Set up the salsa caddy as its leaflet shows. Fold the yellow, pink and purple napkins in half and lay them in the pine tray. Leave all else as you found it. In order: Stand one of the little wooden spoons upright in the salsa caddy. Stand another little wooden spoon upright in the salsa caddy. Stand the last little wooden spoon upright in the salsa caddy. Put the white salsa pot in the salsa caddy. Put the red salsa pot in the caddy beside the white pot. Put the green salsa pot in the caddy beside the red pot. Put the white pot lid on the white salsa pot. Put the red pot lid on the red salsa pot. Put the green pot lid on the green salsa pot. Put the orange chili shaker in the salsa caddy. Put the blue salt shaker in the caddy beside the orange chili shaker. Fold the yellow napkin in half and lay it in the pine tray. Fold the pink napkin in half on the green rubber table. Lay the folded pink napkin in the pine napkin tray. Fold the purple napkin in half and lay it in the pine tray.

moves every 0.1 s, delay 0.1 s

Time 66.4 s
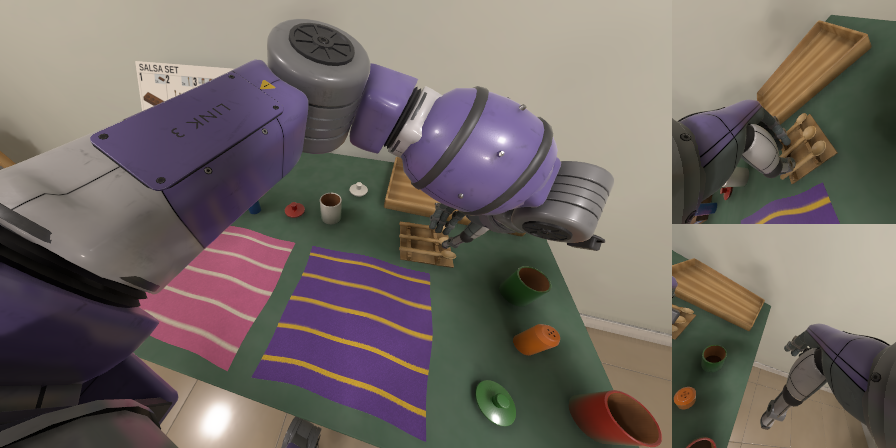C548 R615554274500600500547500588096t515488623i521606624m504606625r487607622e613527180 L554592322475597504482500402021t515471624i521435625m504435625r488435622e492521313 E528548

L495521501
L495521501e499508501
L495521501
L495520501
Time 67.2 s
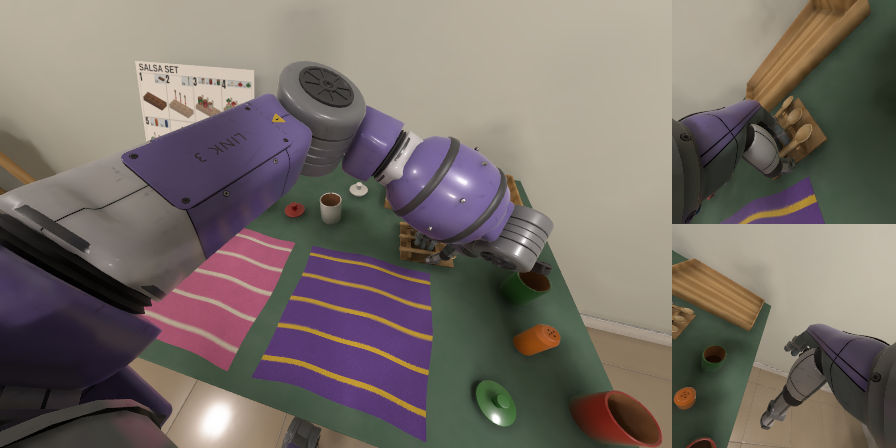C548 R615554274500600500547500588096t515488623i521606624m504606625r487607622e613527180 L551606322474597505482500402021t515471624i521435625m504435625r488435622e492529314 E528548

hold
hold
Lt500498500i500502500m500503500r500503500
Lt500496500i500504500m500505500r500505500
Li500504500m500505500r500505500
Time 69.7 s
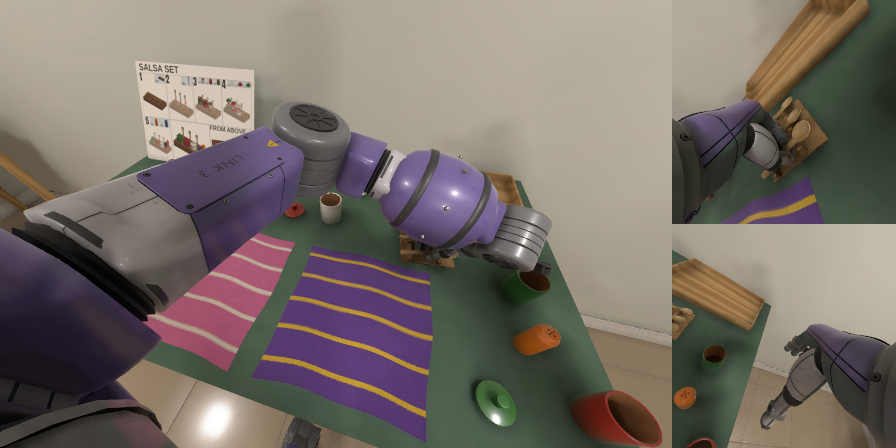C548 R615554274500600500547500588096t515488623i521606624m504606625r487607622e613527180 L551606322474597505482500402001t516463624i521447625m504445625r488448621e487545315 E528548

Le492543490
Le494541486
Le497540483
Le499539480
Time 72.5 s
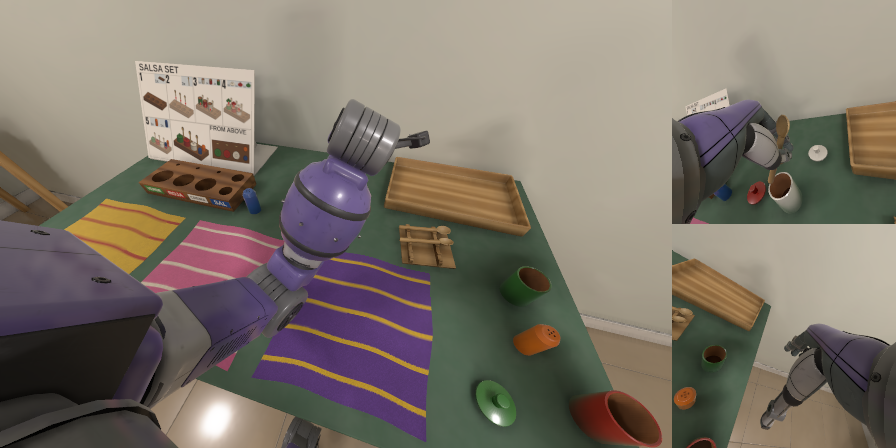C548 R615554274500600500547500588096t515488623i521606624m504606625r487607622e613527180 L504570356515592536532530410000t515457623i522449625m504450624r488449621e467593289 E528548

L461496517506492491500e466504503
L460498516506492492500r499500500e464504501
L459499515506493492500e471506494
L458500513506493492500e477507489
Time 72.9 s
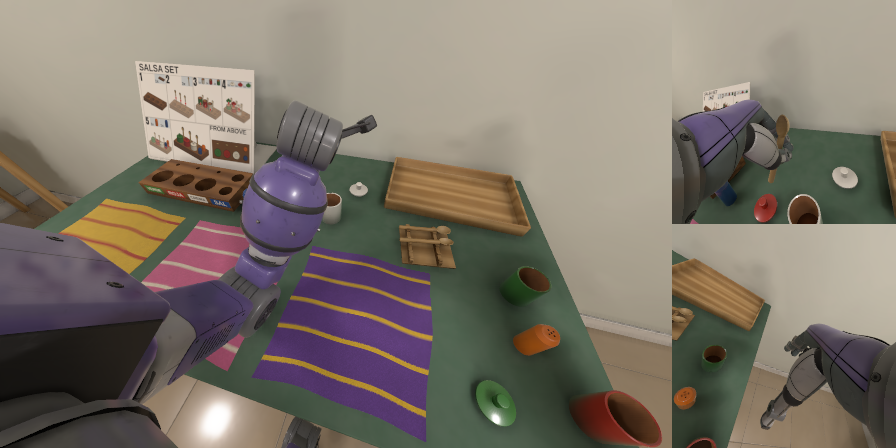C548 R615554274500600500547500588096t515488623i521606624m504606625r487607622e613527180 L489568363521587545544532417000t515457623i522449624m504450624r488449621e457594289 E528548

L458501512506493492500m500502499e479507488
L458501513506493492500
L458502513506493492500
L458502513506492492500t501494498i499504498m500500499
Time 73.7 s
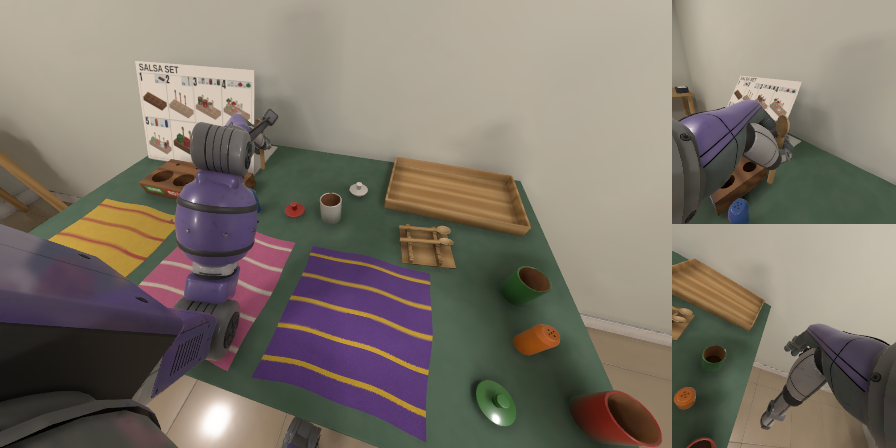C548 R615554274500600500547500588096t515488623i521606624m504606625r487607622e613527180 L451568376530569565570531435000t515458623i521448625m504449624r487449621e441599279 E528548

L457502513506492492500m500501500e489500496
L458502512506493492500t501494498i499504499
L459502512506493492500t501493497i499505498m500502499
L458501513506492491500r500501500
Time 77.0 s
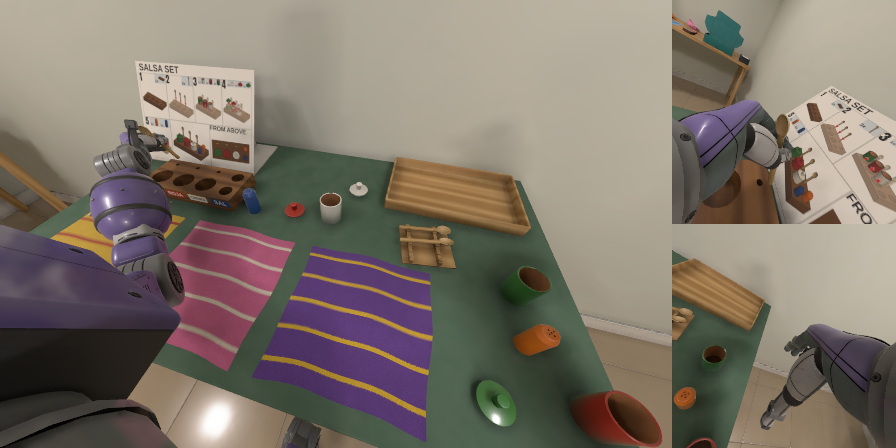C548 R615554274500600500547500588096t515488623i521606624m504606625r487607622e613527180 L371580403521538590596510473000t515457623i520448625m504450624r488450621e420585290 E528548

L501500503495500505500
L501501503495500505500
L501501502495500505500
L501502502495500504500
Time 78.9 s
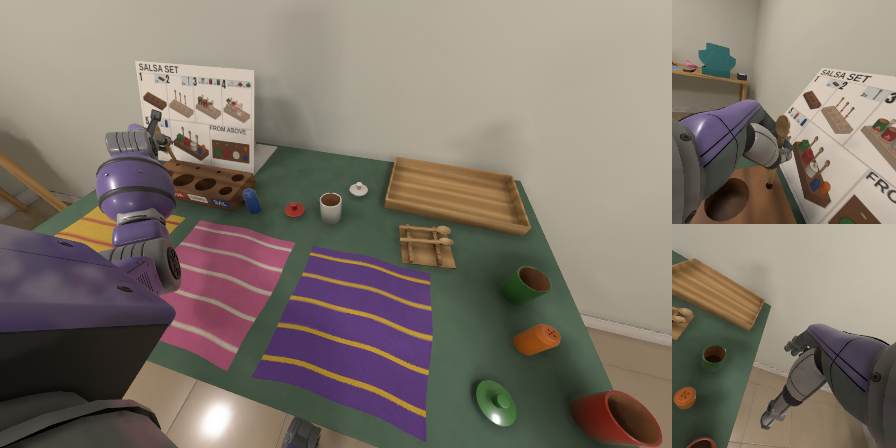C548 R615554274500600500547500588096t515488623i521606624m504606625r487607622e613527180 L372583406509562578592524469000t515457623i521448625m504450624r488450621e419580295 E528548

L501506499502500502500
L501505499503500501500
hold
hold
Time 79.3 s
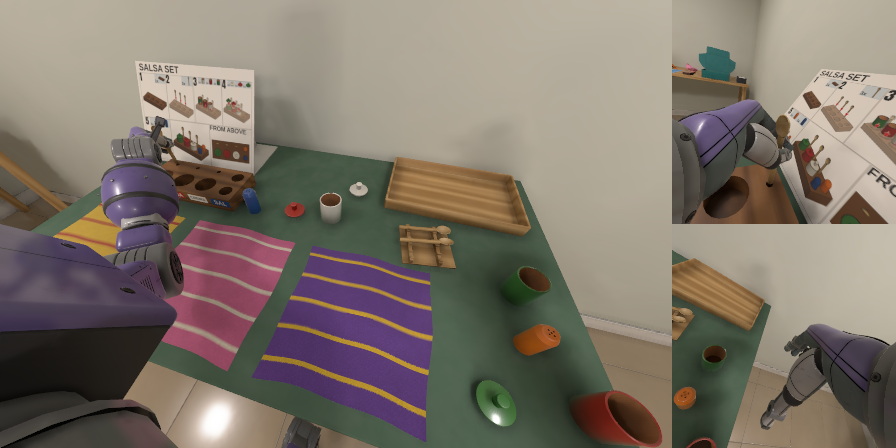C548 R615554274500600500547500588096t515488623i521606624m504606625r487607622e613527180 L372585406508559580591527470000t515457623i521448625m504450624r488450621e420582293 E528548

hold
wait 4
L501502500
hold
L500503500
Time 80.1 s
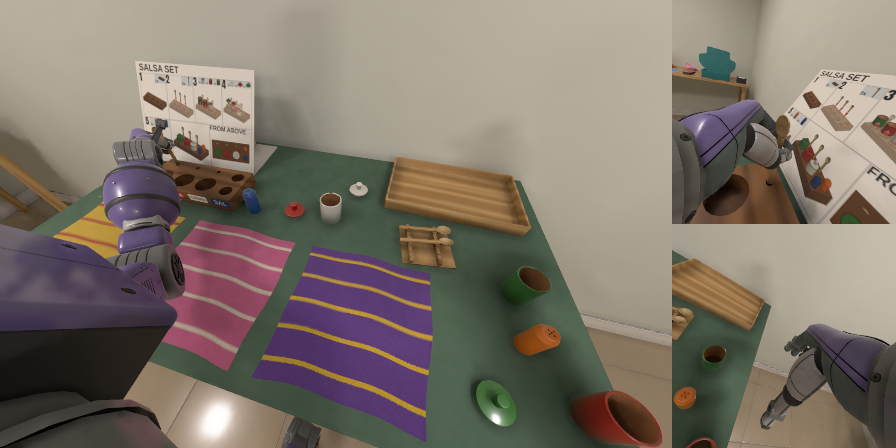C548 R615554274500600500547500588096t515488623i521606624m504606625r487607622e613527180 L372586406508559580591528470000t515457623i521448625m504450624r488450621e420583293 E528548

L500503500
L500503499
L500502500
L500502500
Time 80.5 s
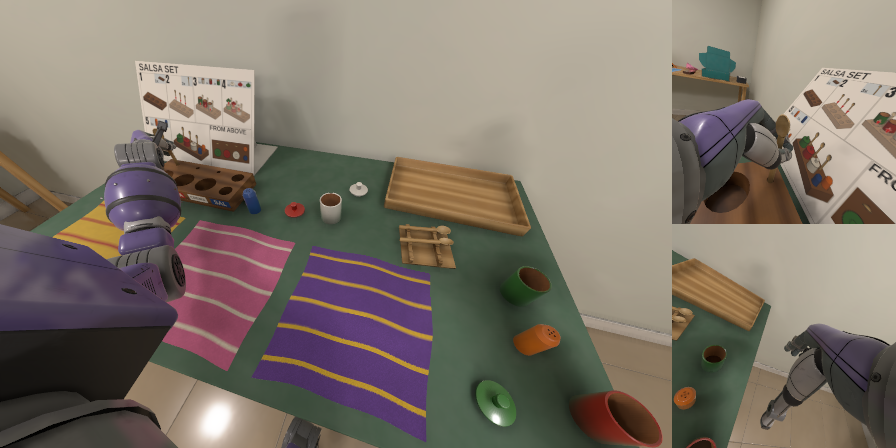C548 R615554274500600500547500588096t515488623i521606624m504606625r487607622e613527180 L372587406508559580591527470000t515457623i521448625m504450624r488450621e420583293 E528548

L500502500
L500502500r499500500
hold
L500501500
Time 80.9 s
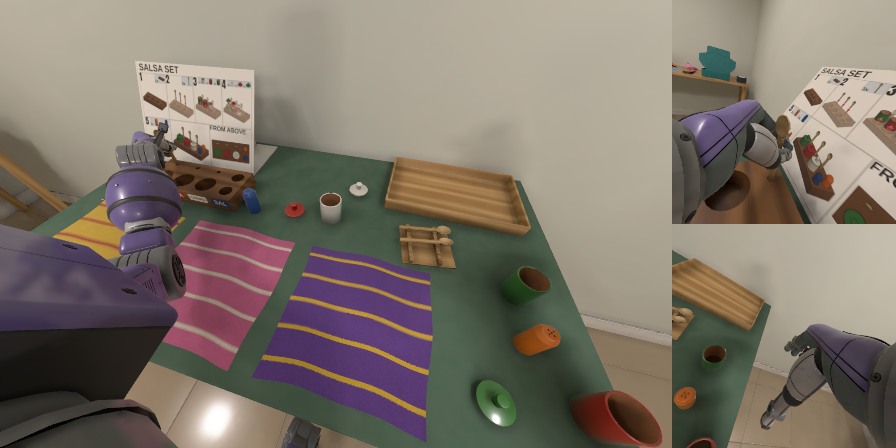C548 R615554274500600500547500588096t515488623i521606624m504606625r487607622e613527180 L372587406508559580591528470000t515457623i521448625m504450624r487449622e421583293 E528548

Lr501501500
hold
hold
L500501500
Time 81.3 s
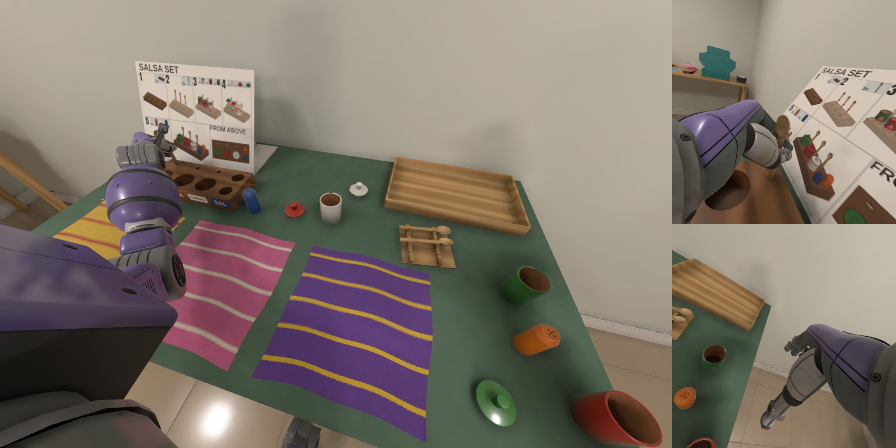C548 R615554274500600500547500588096t515488623i521606624m504606625r487607622e613527180 L372588406508559580591528470000t515457623i521448625m504450624r488449622e421583293 E528548

L500502500
L500504500
L500505500
L500505500
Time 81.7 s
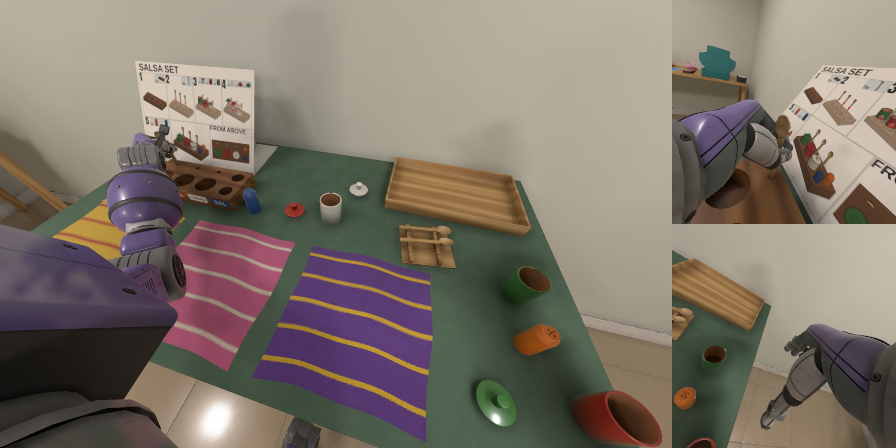C548 R615554274500600500547500588096t515488623i521606624m504606625r487607622e613527180 L372589406508559580591528470000t515457623i521448625m504450624r488449622e421583293 E528548

L500504500
L500504500
L500505500
L499505501
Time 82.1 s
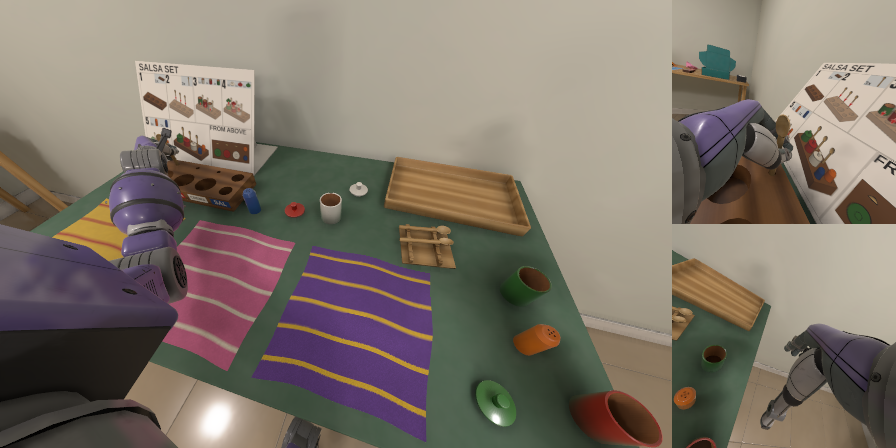C548 R615554274500600500547500588096t515488623i521606624m504606625r487607622e613527180 L372591406508559580591528470000t515457623i521448625m504450624r488449622e421584293 E528548

L499505501
L500503500
L500502500
L500501500
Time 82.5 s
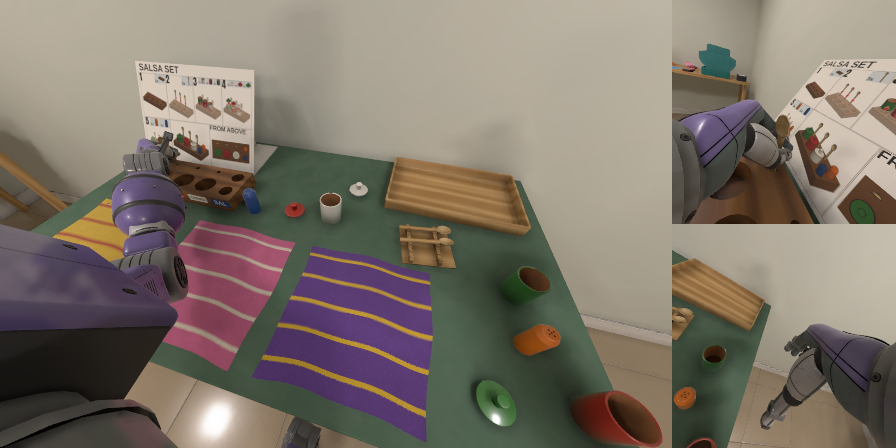C548 R615554274500600500547500588096t515488623i521606624m504606625r487607622e613527180 L372593406508559580591528470000t515457623i521448625m504450624r488449622e421584293 E528548

hold
hold
Lt501492497i500504498
Lt500505502i501490502m500493502r501504497
Lt500526505i502472504m499480505r503514482
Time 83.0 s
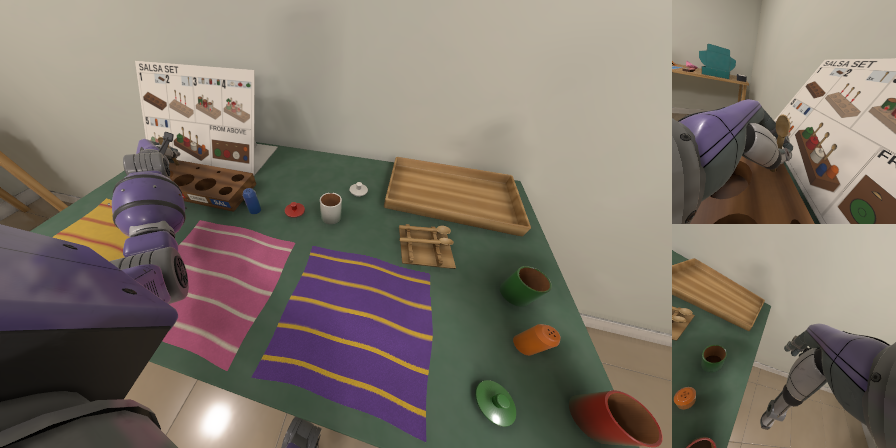C548 R615554274500600500547500588096t515488623i521606624m504606625r487607622e613527180 L372593406508559580591528470000t515457623i521448625m504450624r488450622e421584293 E528548

Lt498539504i503459502m500459504r503517461
Lt501542500i501465499m503452499r502508452
Lt501531496i500478497
Lt501519496i500486496r499496486
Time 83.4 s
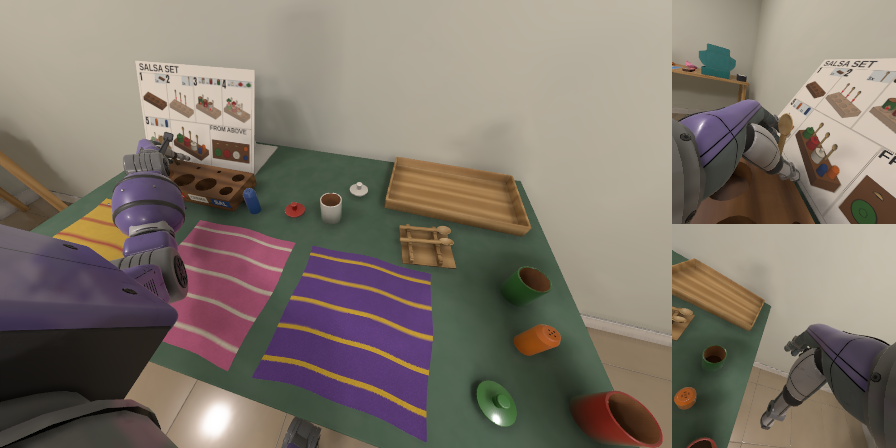C548 R615554274500600500547500588096t515488623i521606624m504606625r487607622e613527180 L372593406508559580591528470079t515498626i524405627m505403628r491464576e421584293 E528548

Lr500499496
Lr500498496
L500495497t500492501i500502500m500505500
L499485491t500489501i500508500m500511500
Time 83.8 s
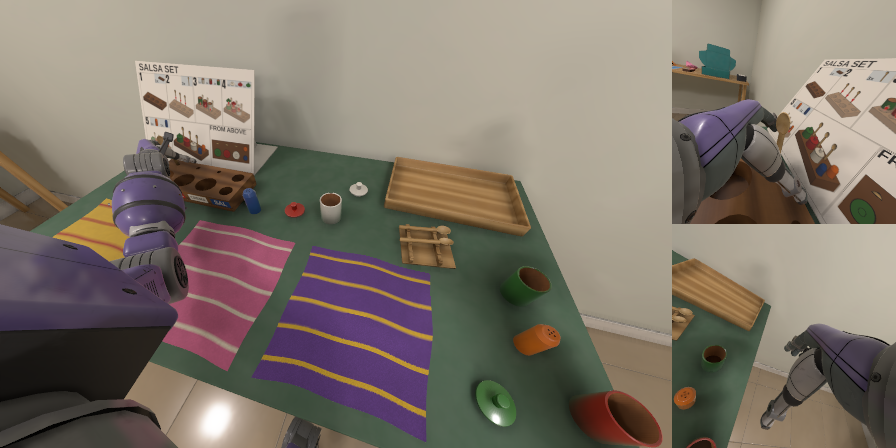C548 R615554274500600500547500588096t515488623i521606624m504606625r487607622e613527180 L372593406508559580591528470096t515511623i524399626m506394626r490461568e421584293 E528548

L499474484t500488500i500508499m500511499
L499463479t500489500m500511500
L504458478499501501500t500488500i500506499m500512500e487501487
L512457481497503503500t500487500i500511500m500512500e486498491
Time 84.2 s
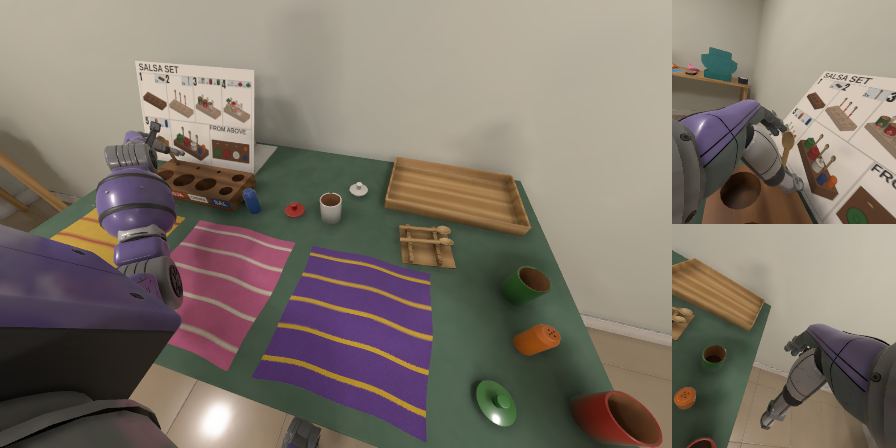C548 R615554274500600500547500588096t515488623i521606624m504606625r487607622e613526180 L372580399508559580591528470072t515496624i523409625m506408625r490460566e418586287 E528548

L523460487495506505500t500488500i500512500m500512500
L533464493493509506500t500489500i500512500m500512500
L539466497492510507500t500491500i500512500m500512500
L540468498492510507500t500491500i500512500m500512500
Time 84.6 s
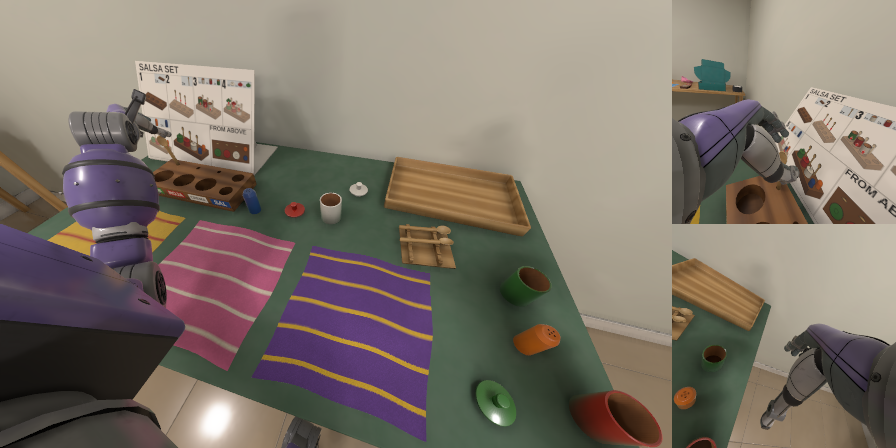C548 R615554274500600500547500588096t515488623i521606624m504606625r487607622e613527180 L383564393510566574586532460042t515481624i523423625m506425625r490460566e414583288 E528548

L542469498492511507500t500492500i500505500m500505500
L543471498491511508500t500497500i500505500m500505500
L544476497491511508500t500497500
L546481496492510507500t500497499i500503499m500503499
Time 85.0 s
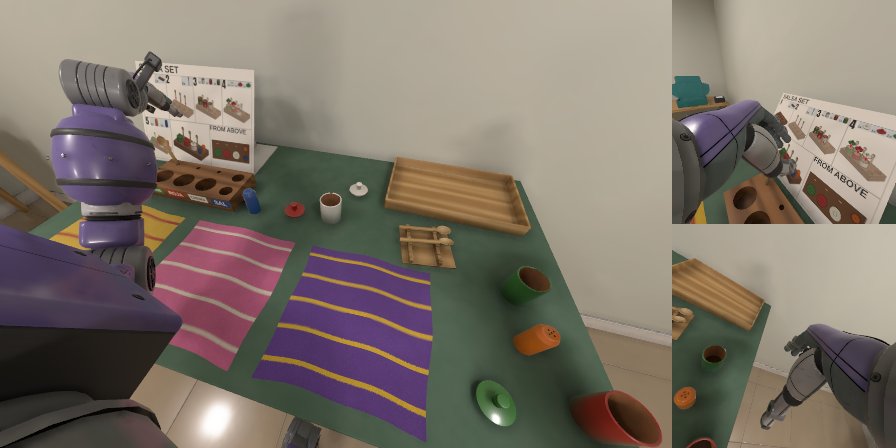C548 R615554274500600500547500588096t515488623i521606624m504606625r487607622e613527180 L399553392512575565576535445026t515473624i523432626m506433626r490460566e411577292 E528548

L547487494492510507500t500499500i500502500m500501500
L549491493492510507500t500499500e501486512
L549497492493509506500e504489512
L549502492493508505500
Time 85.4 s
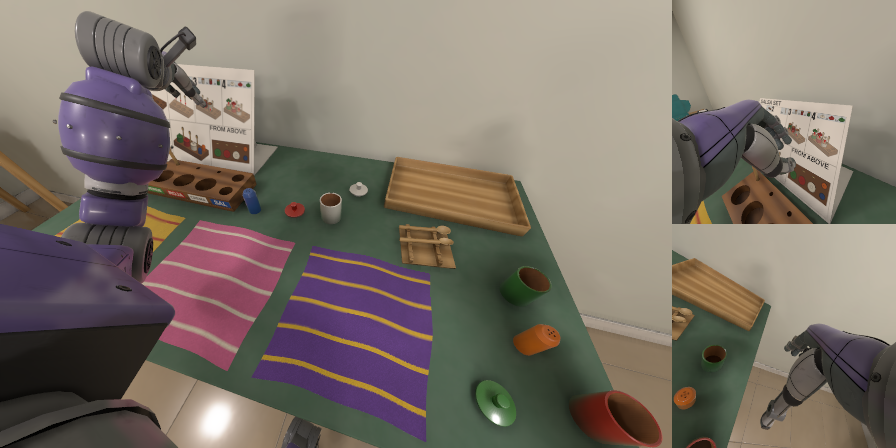C548 R615554274500600500547500588096t515488623i521606624m504606625r487607622e613527180 L422547389512584553562535430021t515471624i523435626m506435625r490460566e412570299 E528548

L549505491493509506500
L549505491493509506500
L550506490493509506500
L549506491493508506500
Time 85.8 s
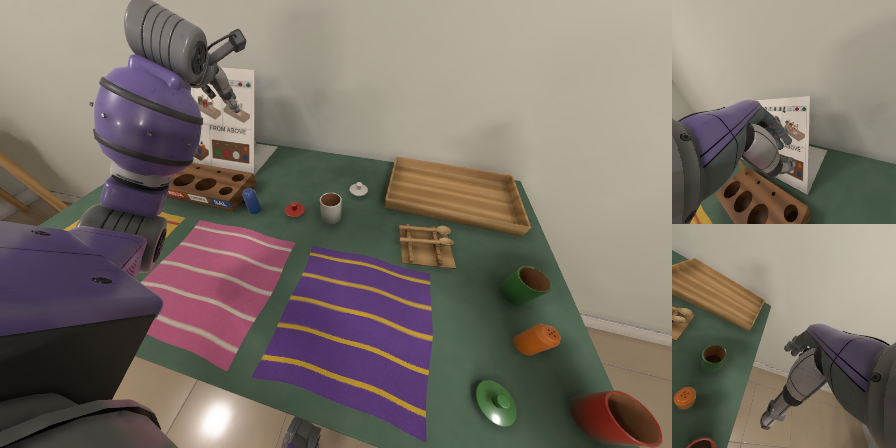C548 R615554274500600500547500588096t515488623i521606624m504606625r487607622e613527180 L443549384510590542549533419020t515471624i523436626m506435625r490460566e419568305 E528548

L549505491493508505500
L550505491493509505500
L550506490493509506500
L550506490493508506500
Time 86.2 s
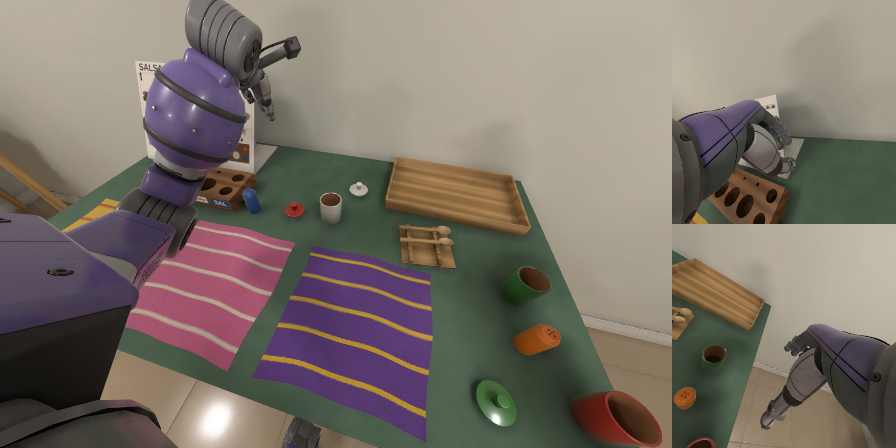C548 R615554274500600500547500588096t515488623i521606624m504606625r487607622e613527180 L465552380506595532536528411020t515471624i523436626m506435625r490460566e431566311 E528548

L549506491494508506500
L549506491494509506500
L549507490493509506500e532492509
L549507489493508506500e531489508
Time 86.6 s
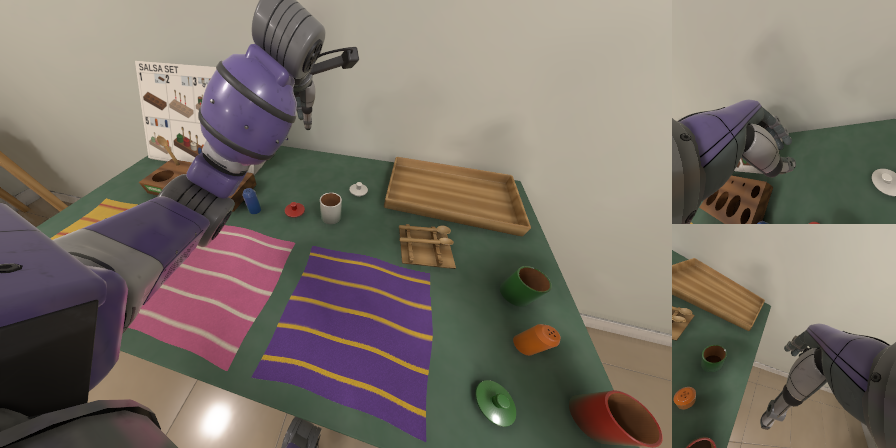C548 R615554274500600500547500588096t515488623i521606624m504606625r487607622e613527180 L486554375500598522522521405020t515471624i523436626m506435625r490460566e445564316 E528548

L548508487493508505500e521480510
L546510484494508505500e512475511
L543512481495507505500e511476509
L543514477495506503500e515479507
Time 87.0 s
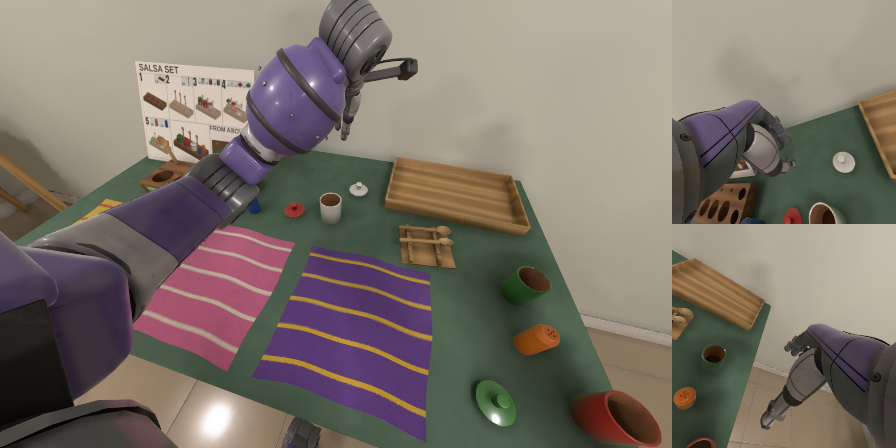C548 R615554274500600500547500588096t515488623i521606624m504606625r487607622e613527180 L506559369493599513509514401020t515471624i523436626m506435625r490460566e453554320 E528548

L540515474496504502500e516483505
L538518471497504502500e518486503
L536517471497504502500e520489501
L537518470496504502500e525491499
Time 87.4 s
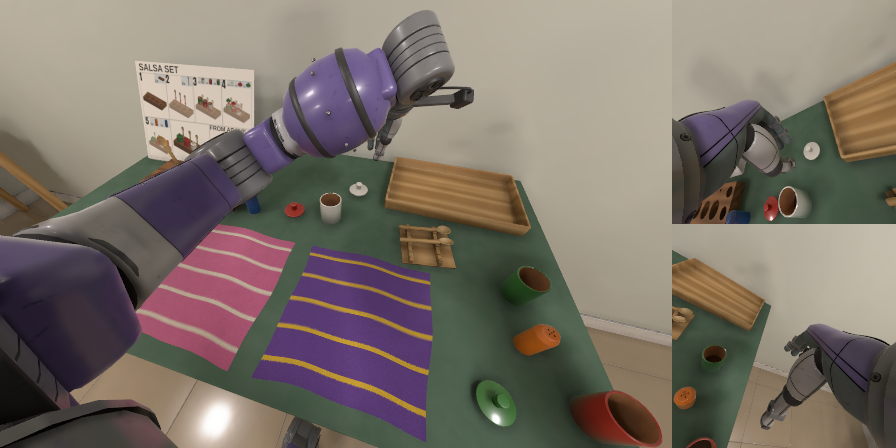C548 R615554274500600500547500588096t515488623i521606624m504606625r487607622e613527180 L523566357489599509502509400020t515471624i523436626m506435625r490460566e461548321 E528548

L536518470496504502500e527495497
L536519469497504502500e530498494
L536519469497504503500e531499492
L535518469496504503500e531493492
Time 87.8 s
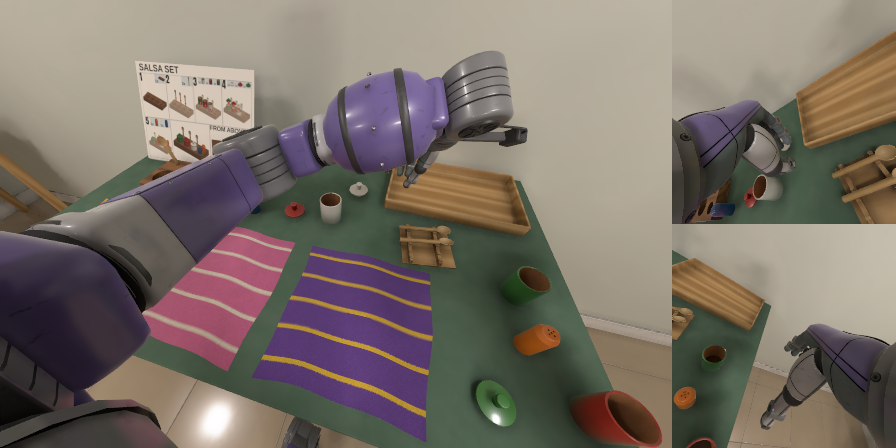C548 R615554274500600500547500588096t515488623i521606624m504606625r487607622e613527180 L537573346486599505497505400020t515471624i523436626m506435625r490460566e470547320 E528548

L534523472497503502500e528489493
L529530477498502501500e524489493
L521532484e517492494
L514527491e512497495
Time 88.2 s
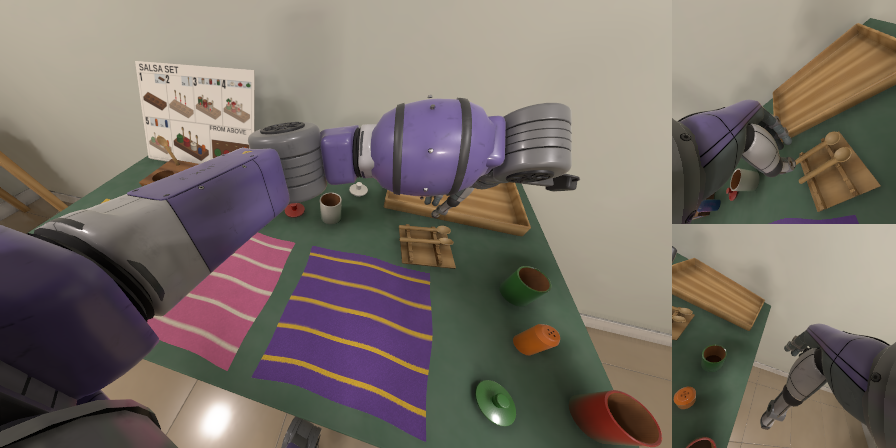C548 R615554274500600500547500588096t515488623i521606624m504606625r487607622e613527180 L552585333482598501493500400020t515471624i523436626m506435625r490460566e485542316 E528548

L508518496
L503507499
hold
hold
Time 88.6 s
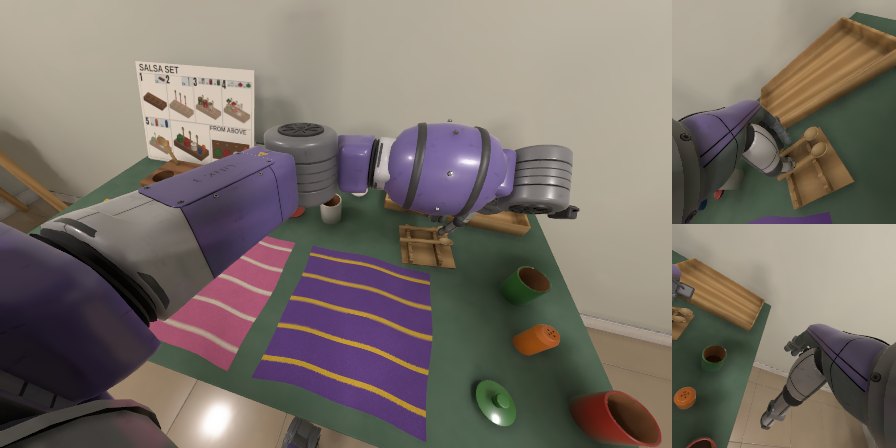C548 R615554274500600500547500588096t515488623i521606624m504606625r487607622e613527180 L555591331482598501493500400020t515471624i523436626m506435625r490460566e486543315 E528548

L499505500
L498511499500501499500
L497516499
L496519500500500498500
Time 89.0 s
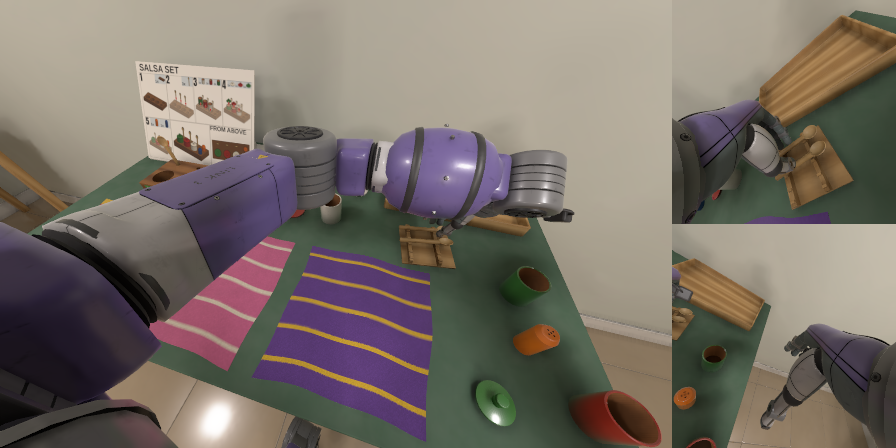C548 R615554274500600500547500588096t515488623i521606624m504606625r487607622e613527180 L555594331483599501492500400020t515471624i523436626m506435625r490460566e486545315 E528548

L495521500500500498500
L496520500
L497517499500500499500
L498511500
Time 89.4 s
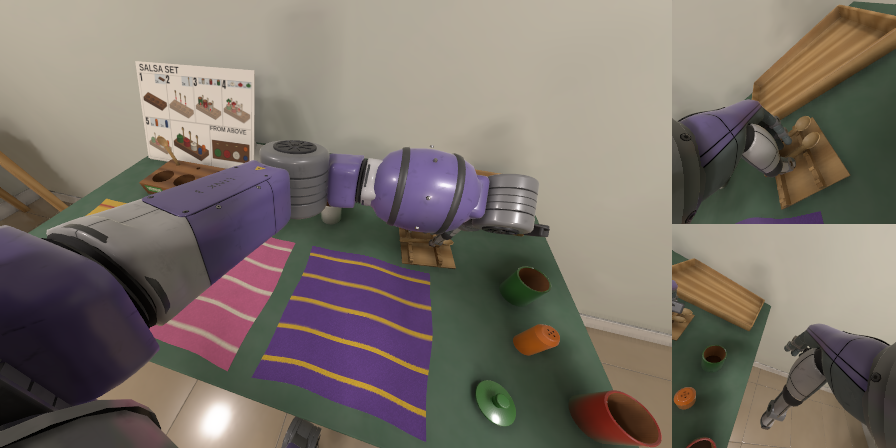C548 R615554274500600500547500588096t515488623i521606624m504606625r487607622e613527180 L553603331485599501492500400020t515471624i523436626m506435625r490460566e483551315 E528548

L499506500500500499500
hold
hold
L499500500t500498500i500503500m500503500
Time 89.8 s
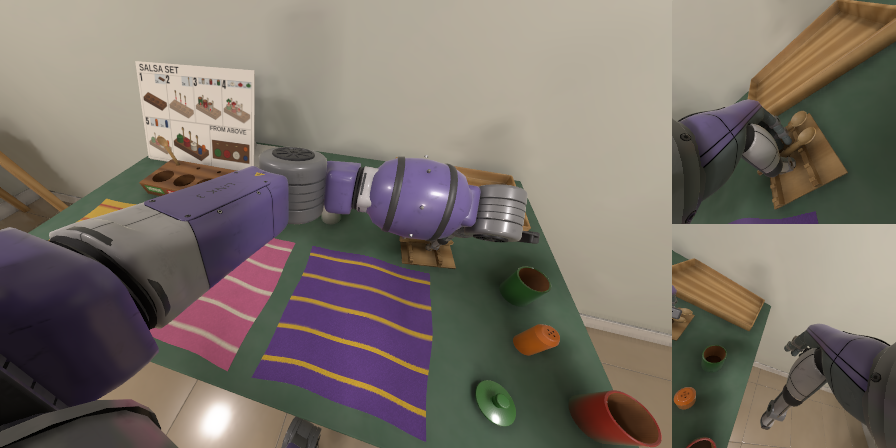C548 R615554274500600500547500588096t515488623i521606624m504606625r487607622e613527180 L553605331486599501492500400020t515471624i523436626m506435625r490460566e482552315 E528548

Lt500496500i500505500m500505500
L500500500t500496500i500506500m500506500
Lt500496500i500506500m500506500
Lt500496500i500506500m500506500
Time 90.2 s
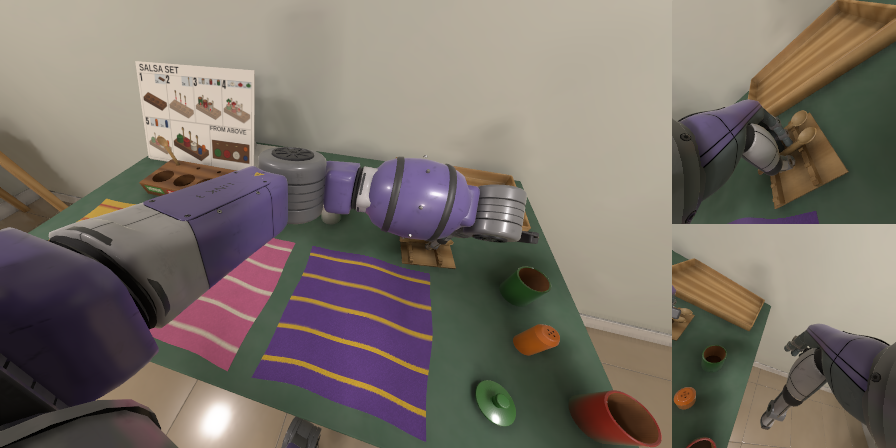C548 R615554274500600500547500588096t515488623i521606624m504606625r487607622e613527180 L553605331486599501492500400011t515467624i523441626m506441626r490460566e482552315 E528548

Lt500496500i500506500m500506500
Lt500501500m500501500
Lt500495498i500503498m500502498
Lt501490497i499503498m500504497r500500497
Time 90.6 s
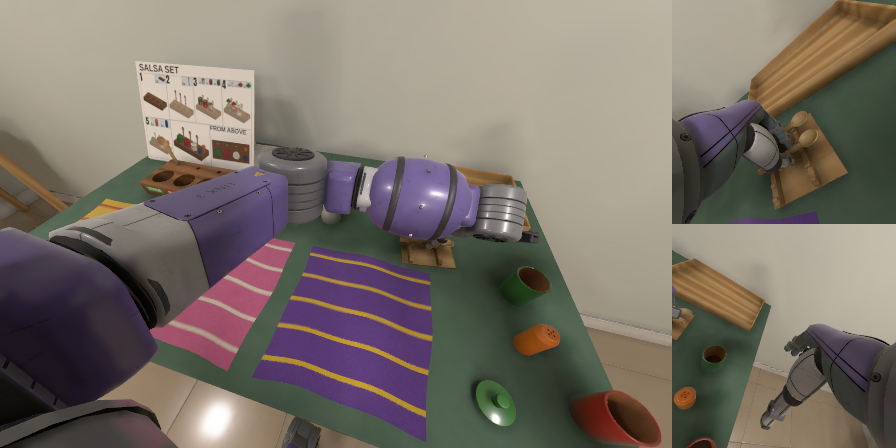C548 R615554274500600500547500588096t515488623i521606624m504606625r487607622e613527180 L553605331486599501492500400007t515467625i524445626m506444627r490460566e482552315 E528548

Lt501486496i499504498m500505497
Lr500500497
Li499506498m499506498r500500497
hold
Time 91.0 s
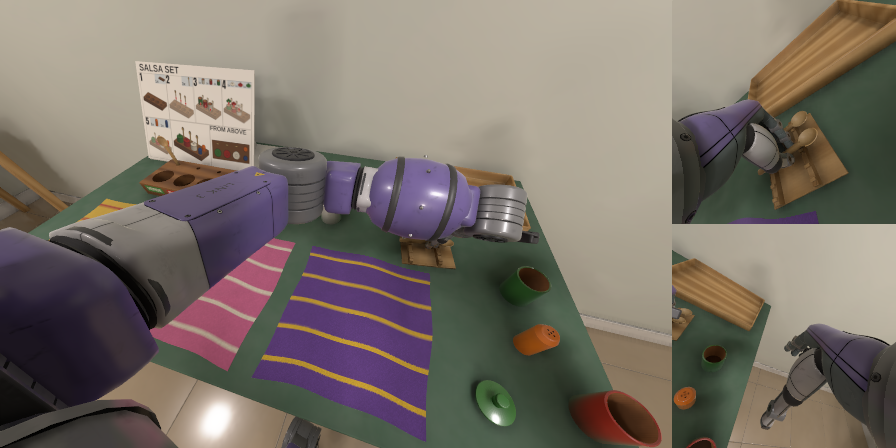C548 R615554274500600500547500588096t515488623i521606624m504606625r487607622e613527180 L553605331486599501492500400005t515465624i524445626m507444625r490459563e482552315 E528548

Lr500500497
hold
R500499500 L500499500r500499497
R500494500e500496500 L500494501e498505496
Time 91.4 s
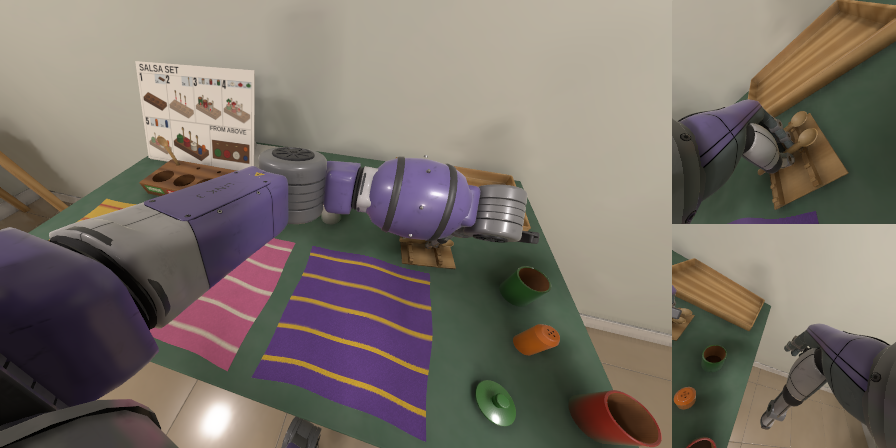C548 R615554274500600500547500588096t515488623i521606624m504606625r487607622e613527180 L553605331486599501492500400005t515465624i524445626m506445626r490459559e482552315 E528548

R500485500501500499500e500492501 L501485501e498510490
R500478500e500488502 L501478500501500499500m500506497r500499498e498509486
R500473500e500487504 L500473500e500505484
R500473500e500485503 L500473500e501499483
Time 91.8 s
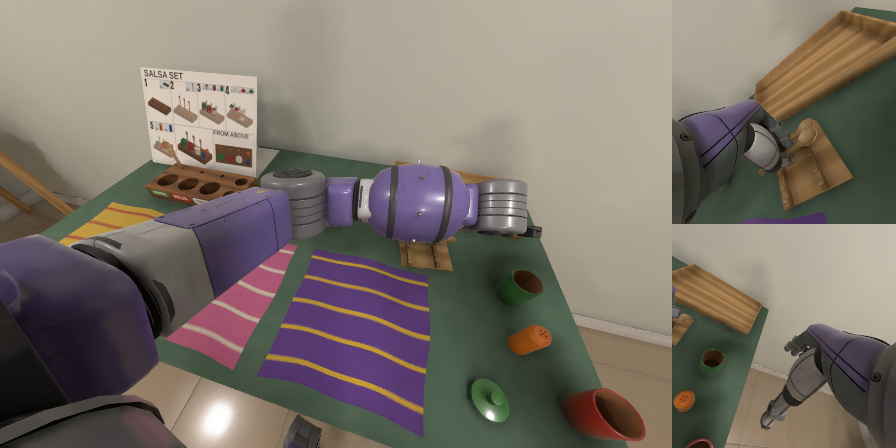C548 R616552276501600501547499588096t515488623i521606624m504606625r487607622e614529183 L554602333487599502492501400005t515465624i524445626m507445626r490458556e482561311 E528548

R500477500500500500500e499485502 L500478500e502495483
R500478500e498484501 L500478500e502493482
R500481500e498485502 L499481500e502494479
R500487500e497486500 L500488499e503495476
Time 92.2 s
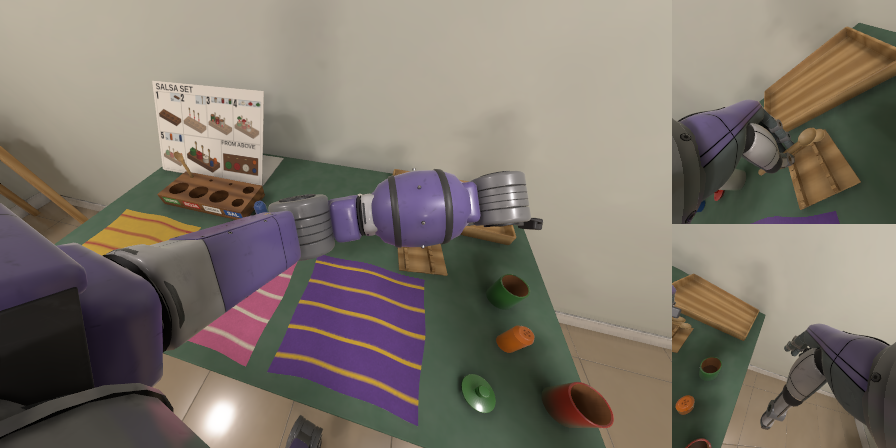C548 R618553279501600501547499588096t515488623i521606624m504606625r487607622e615533188 L555603336487599502492501400005t515465624i524445626m507445626r490458556e485569307 E528548

R500495501499500501500e497491500 L500496499499500501500e504501476
R500502501e499498501 L499503498e503507483
Re500503502
hold
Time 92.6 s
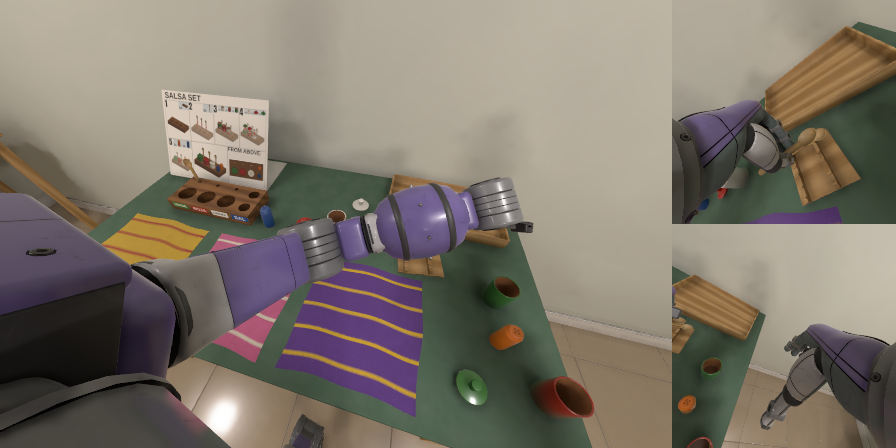C548 R619557281500600500547500588096t515488623i521606624m504606625r487607622e615536190 L556608338486599500492499400005t515465624i524445626m507445626r490458556e487576302 E528548

hold
L499499501
L492496506502498497500
L484491513504496494500
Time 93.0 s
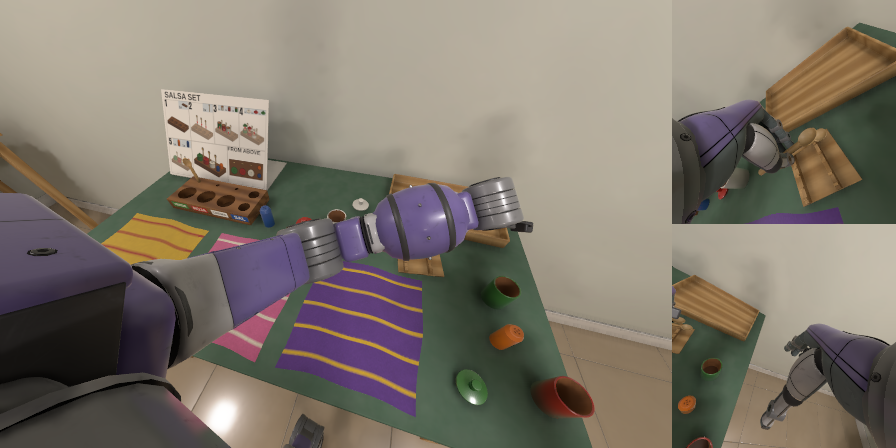C548 R619557281500600500547500588096t515488623i521606624m504606625r487607622e615536190 L555607339488599502493501400005t515465624i524445626m507445626r490458556e486576303 E528548

L475487520506494492500
L469484524507493490500
L466484525507492489500t502488496r500499500
L465483526507492488500
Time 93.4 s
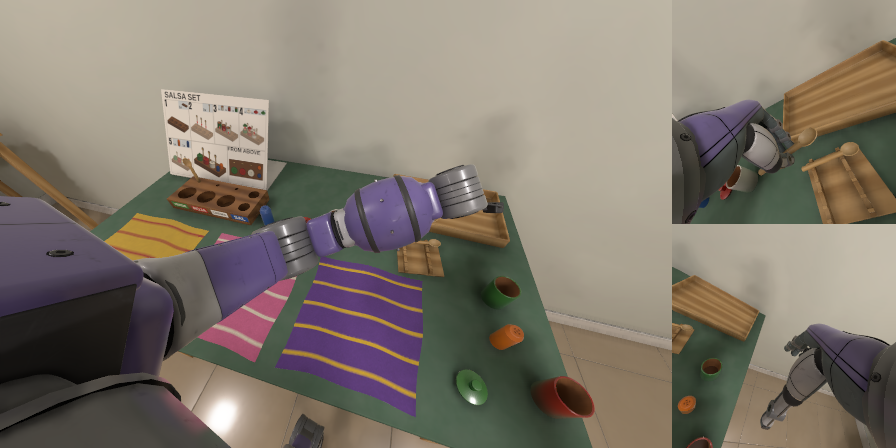C548 R619557281500600500547500588096t515488623i521606624m504606625r487607622e616536190 L545602348500600510502510401005t515465624i524445626m507445626r490458556e476578305 E528548

L465483526508492488500e463503507
L466484526508492489500e465501506
L465483527508491489500e466501503
L465484526507492489500e468501500
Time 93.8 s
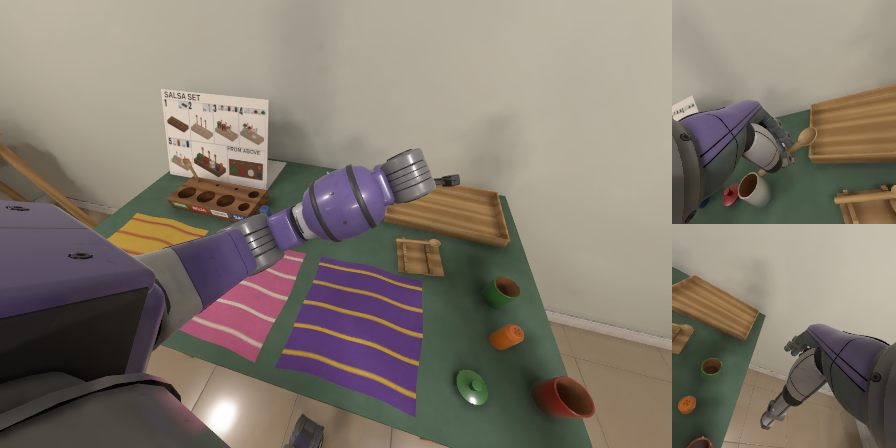C548 R619557281500600500547500588096t515488623i521606624m504606625r487607622e616536190 L528593361516596524519520404005t516465624i524445626m507445626r490457556e457580308 E528548

L465485524507492488500e468501498
L464487523508492488500e467502496
L463490521508492489500e467502494
L462492520507492489500e467502492
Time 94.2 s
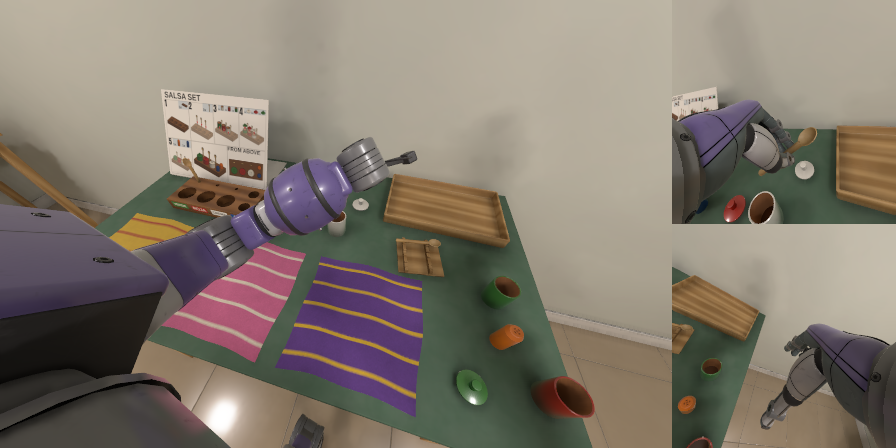C548 R619557281500600500547500588096t515488623i521606624m504606625r487607622e616536190 L515588370528589535532526409005t516465624i524445626m507445626r490457556e446581307 E528548

L459494518507492489500e465501489
L457497516507492489500e463501486
L456501513507492490500e463500483
L455503511507492490500e463500481
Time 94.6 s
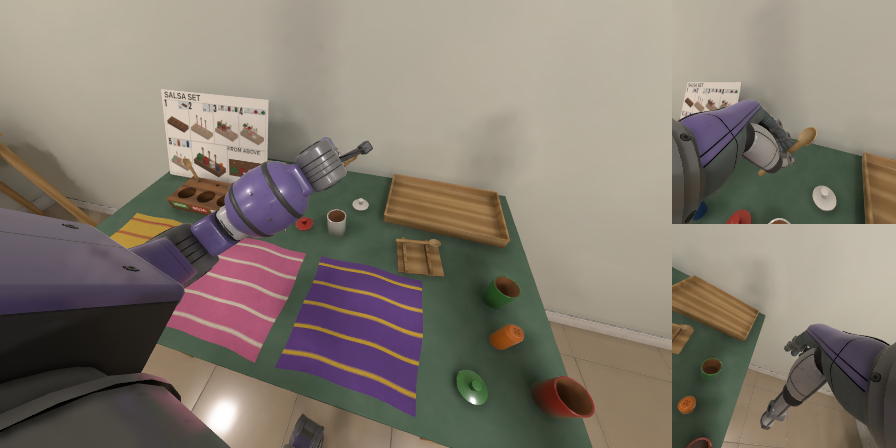C548 R619557281500600500547500588096t515488623i521606624m504606625r487607622e616536190 L498585378537580548547528416005t516465624i524445626m507445626r490457556e430581302 E528548

L455504510507493490500e465499480
L456505510507493490500e468498479
L454505510507492490500e470496478
L455506509507492490500
